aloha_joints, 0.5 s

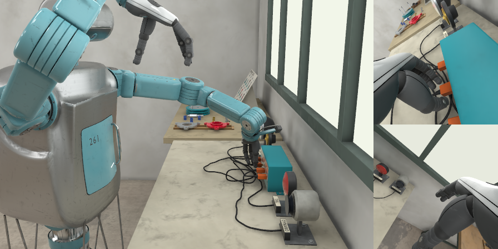R joints 128 38 -61 111 96 -115 74, 378 -158 478, 0 0 -100, 100 0 0, 96, tips 15 -12 123, 21 106 124, 4 106 125. L joints 87 36 -97 68 61 -102 149, 558 389 55, 14 6 -99, 39 -92 0, 28, tips 15 -25 124, 21 -69 125, 4 -69 125. Torso joints 321. Base. Camera 616 -950 533, -22 95 -24, 97 22 -2
[1.511, 0.630, -1.700, 1.179, 1.062, -1.774, 2.600, 0.30, 0.015, -0.025, 0.124, 0.021, -0.069, 0.125, 0.004, -0.069, 0.125, 2.242, 0.659, -1.066, 1.941, 1.671, -2.015, 1.288, 1.00, 0.015, -0.012, 0.123, 0.021, 0.106, 0.124, 0.004, 0.106, 0.125, 0.321, 0.000, 0.000, 0.000]

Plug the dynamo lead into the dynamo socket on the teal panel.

[1.505, 0.650, -1.694, 1.221, 1.068, -1.793, 2.631, 0.26, 0.015, -0.027, 0.124, 0.021, -0.066, 0.125, 0.004, -0.066, 0.125, 2.242, 0.659, -1.066, 1.941, 1.671, -2.015, 1.289, 1.00, 0.015, -0.012, 0.123, 0.021, 0.106, 0.124, 0.004, 0.106, 0.125, 0.321, 0.000, 0.000, 0.000]
